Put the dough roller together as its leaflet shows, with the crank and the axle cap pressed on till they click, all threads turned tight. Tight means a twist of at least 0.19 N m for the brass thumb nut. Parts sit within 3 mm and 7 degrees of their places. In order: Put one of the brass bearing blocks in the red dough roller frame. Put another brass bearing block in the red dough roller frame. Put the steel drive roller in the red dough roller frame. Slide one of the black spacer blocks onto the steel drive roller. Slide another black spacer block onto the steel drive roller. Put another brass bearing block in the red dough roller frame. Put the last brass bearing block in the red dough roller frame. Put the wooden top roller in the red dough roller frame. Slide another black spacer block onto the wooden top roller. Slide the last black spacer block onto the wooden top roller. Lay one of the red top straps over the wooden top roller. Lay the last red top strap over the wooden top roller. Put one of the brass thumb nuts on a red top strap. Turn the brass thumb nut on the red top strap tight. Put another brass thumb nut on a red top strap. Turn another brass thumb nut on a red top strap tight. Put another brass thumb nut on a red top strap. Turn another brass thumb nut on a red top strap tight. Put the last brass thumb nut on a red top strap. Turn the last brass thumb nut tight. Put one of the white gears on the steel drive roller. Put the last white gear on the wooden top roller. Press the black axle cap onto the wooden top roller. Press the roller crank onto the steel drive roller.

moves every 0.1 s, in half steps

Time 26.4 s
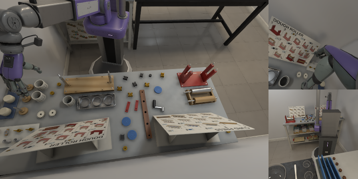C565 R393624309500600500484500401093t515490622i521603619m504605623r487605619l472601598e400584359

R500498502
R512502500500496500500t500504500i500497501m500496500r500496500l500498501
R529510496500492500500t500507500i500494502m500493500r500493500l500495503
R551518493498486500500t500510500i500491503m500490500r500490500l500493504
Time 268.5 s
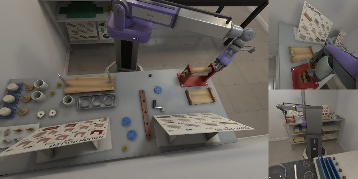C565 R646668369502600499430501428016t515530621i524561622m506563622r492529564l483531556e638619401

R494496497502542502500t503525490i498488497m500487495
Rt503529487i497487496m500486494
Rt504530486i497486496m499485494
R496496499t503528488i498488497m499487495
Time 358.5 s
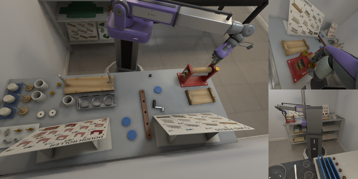C565 R645668382500600500422500437017t515530622i523561622m506563622r492528564l483531556e640618410

R496496497498490500500t500499500i500501500m500501500r500500501l500500501
R496496497498476500500r499500500l500500499
R498498498500458500500i500502500m500501500r500500499l501500500
R498498500502436500500t500500499m500502500r500500499l501500500
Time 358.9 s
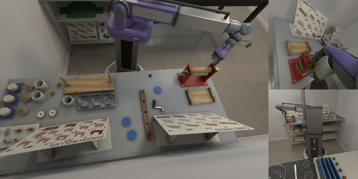C565 R645667382500600500434500425021t515527622i523562622m506564622r492528565l483531556e636618413

R498498500500414500500i500502500m500502500l500500501
R498498502500398500500t499497499i500503500m500504500
R498498502500392498500t499498500m500503500
R498498502500390498500i500502500r500500501l500500502
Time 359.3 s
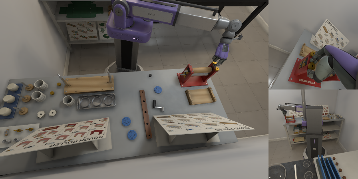C565 R645667382499600501486500401026t515525621i523565622m506567622r492528565l483531556e619618417

R498498502498392498500i500502501m500501501r500500503l500499505
R498498502498392498500t500501500i500503501r499502507l500500508
R498498502500392498500r499501506l500500506
R498496500502392498500l499502508
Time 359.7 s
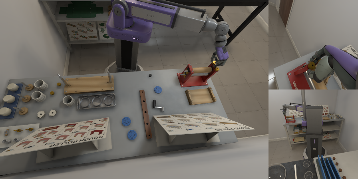C565 R645668383498600500560501420029t515525622i523568623m506569623r492529571l483530562e602619411

R498496500503392496500r500501503
R496496499503392496500r500501503l500501505
R496496501503392496500r500501503l500501504
R498496500502402498500r500501503
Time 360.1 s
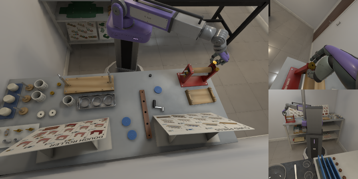C565 R645668383499600499600501493029t515525622i523569623m506569623r492530576l482532569e596619395

R498496500502420498500
R496498499502446498500
hold
R498498500
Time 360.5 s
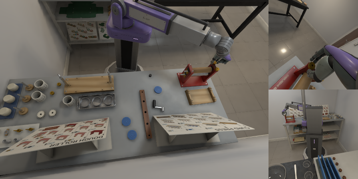C565 R645667383500600499594500533029t515525622i523569623m506569623r492531578l482532570e599619385

R498498500502498500500
hold
hold
R498498502500490500500t500501500i500497500m500498500
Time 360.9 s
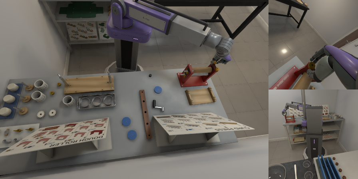C565 R645667383500600500594500534029t515525622i523569623m506569623r492531578l482532570e599619384

R498498502500478500500t500505500i500494500m500495500
R498498500500472500500m500495500
R498498500500476500500t500504500m500496500
R500498502500502500500t500505499i500497500m500497499r500500499
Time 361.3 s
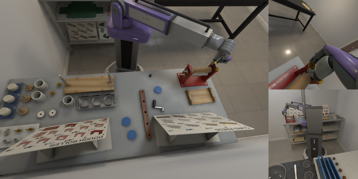C565 R645667383500600500588500548021t515528622i523564623m506565623r492531578l482532570e602619381

R500498500500534500500t502517494i499491498m500492496r500499497l501500498
R500498500500568500500t503528488i498486496m499487494r500499496l502499496
R500498500500594500500r500499496
R500498500498612500500i498486496r500499496l502499496
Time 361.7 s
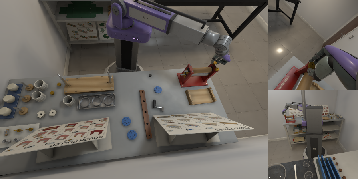C565 R645668383499600500600501509016t515530621i524561623m506562622r492530575l483531567e597619390

R500498500498618500500r500499496l502499496
R500498498498624498500t503524490i498487496m500490496r500499496l501499496
R500498498496624497500t503521492i498489497m500491497r500499496l501499496
R500496498496626499500t503518493i498491497m500493497r500499496
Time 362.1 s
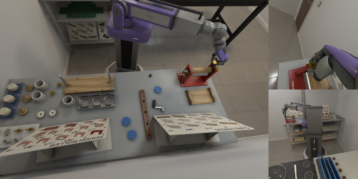C565 R645668383499600501572501430016t514531621i524561623m506562622r492529571l484530562e600619409

R501496496496626499500t503515495i498493498m500494498r500499496l500500498
R499498496496626499500t503512496i498494498m500495498r500499496l500501498
R497498495498624502500t503514496r500500496
R497496495500624502500t503517494i499492498m500494498l500501499
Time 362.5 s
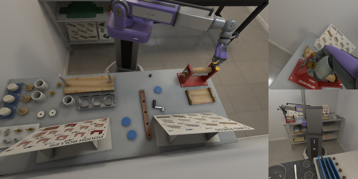C565 R645668382501600501491501400017t515530622i524561622m506562622r492528567l483530558e619619418

R497496495500622502500t503521492i498490498m500492497r500500497l500501499
R496496497498602502500t504523491i498489498m500491497r500500497
R496496497499578504500
R496496497500544502500t504520493i498491498m500492497r499501498
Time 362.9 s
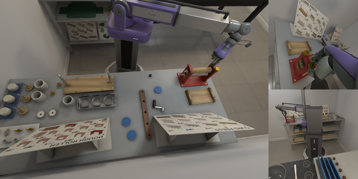C565 R645668382501600500427500432016t514530622i524560622m506562622r492528564l483531557e638618412

Rt503517494i499493498m500494497
Rt504513496i499495499m501496499
Rt503511497i499497499m501498499
Rt503509497m500498499r500500499
R498498498500498500500t501505499i500498500m500499500
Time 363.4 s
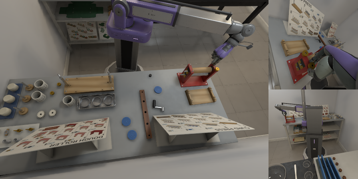C565 R645667382500600500422500437018t514529622i523561623m506562623r492529564l483531557e639618411

R498498498500492500500t500501500i500499500r499500500
R498498500500476500500t500500499i501500500m500501500r499500500
R498498500500458500500t500500499i500501500r500500499
R500498500500436500500r500500499
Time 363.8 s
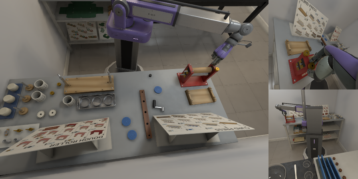C565 R645668382500600500434500425020t514527622i524561623m506564623r492529564l483531557e636619413

R500498500500412500500t500499500i500502500m500501499
R498498500500398500500t500496500i500505500m500505500r500500501l500500501
R498498502500392500500t500495500i500507500m500505500r500501505l500500506
R498498502500392498500t500497500r500501506l500500509
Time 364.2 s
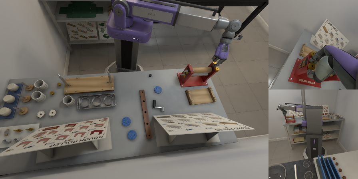C565 R645668382499600500496500400028t514524622i524566623m506568623r492529566l482531558e619619418

R498498502500392498500t500501500m500502500l500501509
R498498502500392498500r500501503l500501505
R498498502501392496500t501502500r500501503
R498496502503390496500r499501503l500501502
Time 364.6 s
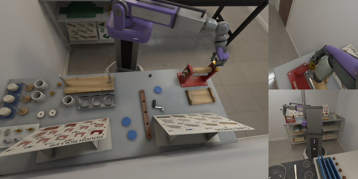C565 R646668383498600500567501426030t515525622i524569623m506570623r492530573l482532566e602619411

R496496499503392496500r499501503l500501502
R498496500502392498500r499501503l500501502
R498496500502394498500
R498496500502402498500r500500502
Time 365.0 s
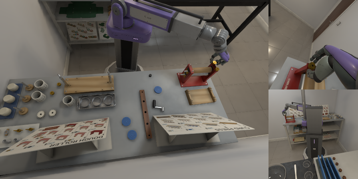C565 R645668383498600499600502493030t515525622i524569623m506570623r491531577l481533568e596619395

R496496499503420496500l501500501
R496498499502446498500
R498498502502476498500l501500502
Rl500500501
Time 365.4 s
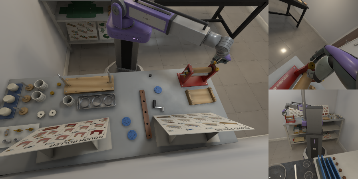C565 R645667383500600499594500533030t515525622i524569623m506570623r491531578l482533569e599619385

R498498500502500500500l500500501
Rl500500501
R498498500502498500500t500501500m500499500
R498498500500488500500t500504500i500496500m500496500
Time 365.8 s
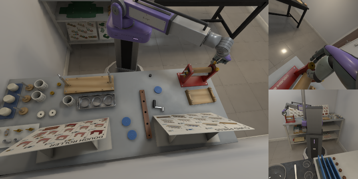C565 R645667383500600500594500534029t515525622i524569623m506570623r491531578l482533570e599619384

R496498499500478500500m500496500
R496498501500472500500t500504500i500496500m500496500
R498498502500476500500t499500500i500499500m501500500
R500498500500502500500t500508498i499497500m500497499r500499498l501500499
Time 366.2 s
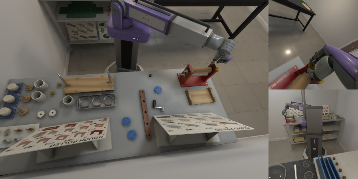C565 R645667383500600500588500548022t516528622i524565623m506565623r491531579l482533570e601619381

R500498500500534500500t501519494i499492498m500492497r500499496l501499497
R498498500500568500500t503529487i498486496m499486494l501499496
R500498502500592500500t504530486i498487495r500499496l501499496
R500498500500612500500t505531486i498485496m499486494r500499496l502500496
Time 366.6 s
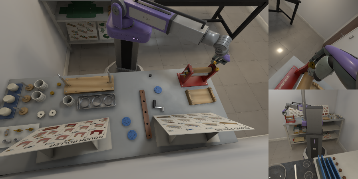C565 R645668383499600500600501510017t515531621i524562622m506563622r491530575l483531566e597619390

R502498500498620500500r500499496l501500496
R500498498496624497500m499485494r500499496l501500496
R500498498496626497500t504527488i497488496m499487495r500499496l500499496
R501498496496626499500t503522491i497491497m500490496r500499496l500500496
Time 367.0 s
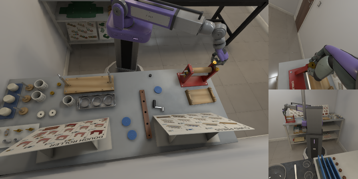C565 R645668383499600501572501430016t515531621i524561623m505562622r491529570l483531560e600619409

R499498496498624500500t502517494i498494498m500493497r500499496
R499498496498626500500t502515495i499495499m500494498r500500496l500500498
R497498495498626502500t502514496i500496499m500494498r500500496
R497498495498624502500t502513496
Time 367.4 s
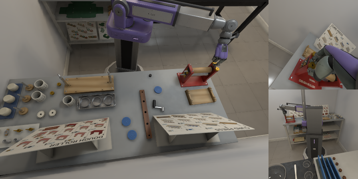C565 R645668382501600501490501400018t515530622i523562623m506563622r492528566l483531557e619619418

R497498495498620502500t502518493i499494498m500493497r500500497l501500500
R497498495497602504500t503520492i499493498m500492496
R496496497499576504500t503523491i498491498m500490496r500501498
R494496497500544502500t504526489i498490497m499488495
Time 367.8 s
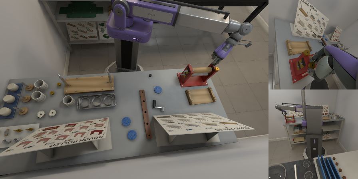C565 R645668382500600500427500431017t515530621i524561622m506563622r492528565l483531556e638619412

Rt504527489i498489497m499487495
Rt504526489m499488495
Rt504525489i499491497m500489495r500500498
R496496497500502500500t504523491i499492498m500491496
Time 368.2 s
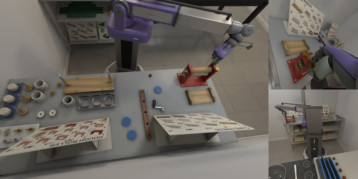C565 R645668382500600500423500437016t515530622i524561622m506562622r492529565l484531556e640619411

Rt503521491i499493498
Rt503520492m500492496
R496498497500496500500t501511497i499497499m500496498r500500499
R496498497500490500500t500501500i500501500m499500500r500500501l500500501
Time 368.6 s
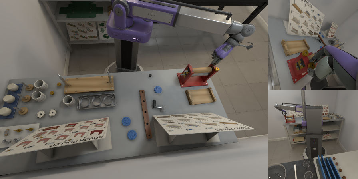C565 R645668382500600500423500436018t515529622i523562622m506563622r492529565l484531556e640619411

R496496497500476500500t500499500m499500500r499500500l500500501
R496498497500458500500m500501500r500500499l500500499
R496498499500436500500t500501499i500501500r500500499l500500499
R498498500500414500500t500501499i500502500m501502500
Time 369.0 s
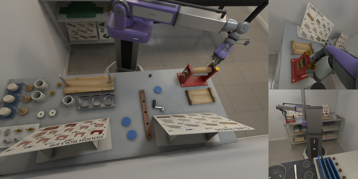C565 R645668382500600500450500413022t516527622i524563622m506564622r492528565l483531555e633618414

R498498500500398500500t499498499i500504500m500504500l500500501
R498498500498390498500
R498498500498390498500t499497500
R498498502500392498500t500499500
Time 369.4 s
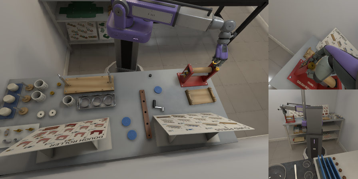C565 R645668382499600500525501403028t515524621i524566622m506567622r492528565l483531556e614619417

R498498502500390498500i500501500m500501500r500500503l500499504
R498496502500392498500t500501500i500502500r500501506l500499507
R498496500501392496500m500501501l500500506
R498496500501392496500i500502501m500501501l500500506
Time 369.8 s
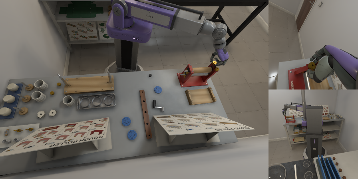C565 R645668383498600500586501448029t515525621i524568622m506569623r492529571l483530562e599619407

R496496499503392496500r499502505l500502507
R496496499502392498500i500501500r499502505
R496496499502402498500t500500501r499501503l500502505
R498496500502420498500r500500502
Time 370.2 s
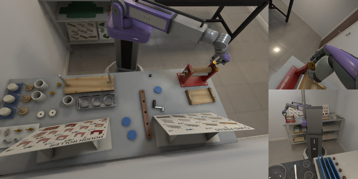C565 R645668383499600499598501518029t515525622i524569623m506569623r491531577l482532568e597619390

R498496500502448498500r500500502
R498498500502476498500r500500501l500500502
hold
hold
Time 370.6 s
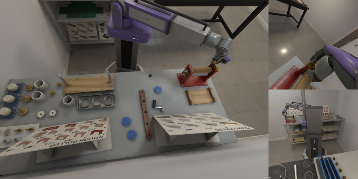C565 R645668383500600500594500534029t515525622i524570623m506569623r491531578l482532570e599619384

hold
R498498500500488500500t500504500i500498500m500496500
R498498500500476500500t500506500i500496500m500495500
R498498500500470500500t500506500m500495500
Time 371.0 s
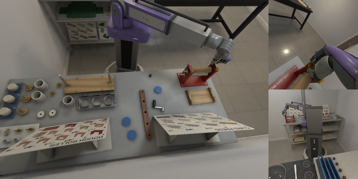C565 R645668383500600499590500544022t516529622i524567623m506565623r491531578l482532570e600619382

R498498502500476500500t499502500i500496500m500497500
R500498502500502500500m500499499
R500498500500536500500t500513495i499496499m500494497r500499498l501500499
R498498500500568500500t502525490i499491498m500489496r500499496l501499497
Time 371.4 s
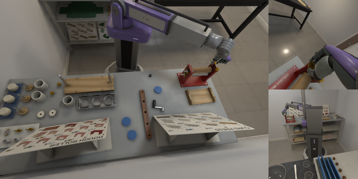C565 R645668383499600500594501534018t515530622i523563623m506563622r491531578l482532569e600619383

R500498500500594500500t503529487i498489496m499487494l502499496
R500498500500610500500t504527488r500499496l502499496
R500498500498620500500t504526489i498489497m500487495r500499496l502500496
R500498498496624497500t504527488r500499496l501500496
